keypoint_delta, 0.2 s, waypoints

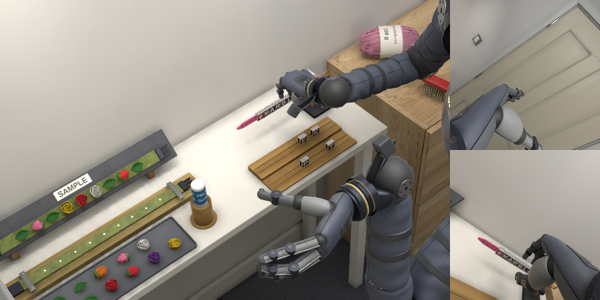R 39 1342 1421, -21 93 31, -53 -37 76, 18, tips 15 24 124, 15 70 126, 7 44 70, -10 41 62, -22 40 57. L -20 876 664, -100 -8 3, 3 -6 100, 96, tips 15 12 123, 21 -106 124, 4 -106 125, -13 -107 122, -28 -104 102. Base. Camera 1486, -7 73 68, 100 9 0

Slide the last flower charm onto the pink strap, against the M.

R575498467467482543467460541t500500500i500500500m499500503r500500502l501500502 L500500500 B500500499
